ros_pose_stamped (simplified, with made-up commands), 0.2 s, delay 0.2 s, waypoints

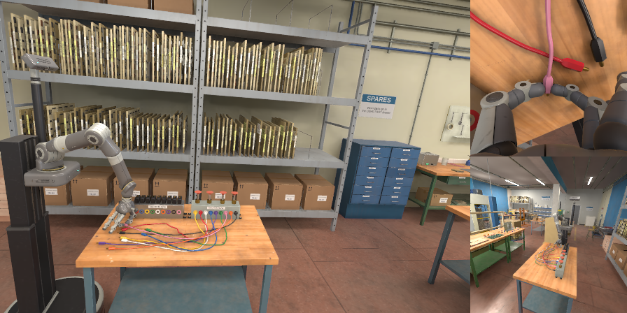R 474 -29 8, -8 -2 -100, -63 -77 7, 9, tips 0 -19 158, 30 124 158, 0 14 160, -30 124 157. Base. Camera 862 -1673 925, 18 95 -24, 98 -17 8
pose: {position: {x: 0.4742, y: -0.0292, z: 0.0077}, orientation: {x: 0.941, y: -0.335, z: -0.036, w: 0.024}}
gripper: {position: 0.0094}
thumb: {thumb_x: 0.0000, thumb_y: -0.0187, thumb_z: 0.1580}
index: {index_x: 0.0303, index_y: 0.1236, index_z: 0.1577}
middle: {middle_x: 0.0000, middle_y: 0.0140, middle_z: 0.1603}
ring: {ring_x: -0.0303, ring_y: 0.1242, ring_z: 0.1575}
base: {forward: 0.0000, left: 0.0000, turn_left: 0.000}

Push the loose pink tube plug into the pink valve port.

pose: {position: {x: 0.4742, y: -0.0292, z: 0.0057}, orientation: {x: 0.941, y: -0.335, z: -0.037, w: 0.024}}
gripper: {position: 0.0000}
thumb: {thumb_x: 0.0000, thumb_y: -0.0153, thumb_z: 0.1564}
index: {index_x: 0.0303, index_y: 0.1176, index_z: 0.1627}
middle: {middle_x: 0.0000, middle_y: 0.0085, middle_z: 0.1580}
ring: {ring_x: -0.0303, ring_y: 0.1200, ring_z: 0.1616}
base: {forward: -0.0003, left: 0.0000, turn_left: -0.001}
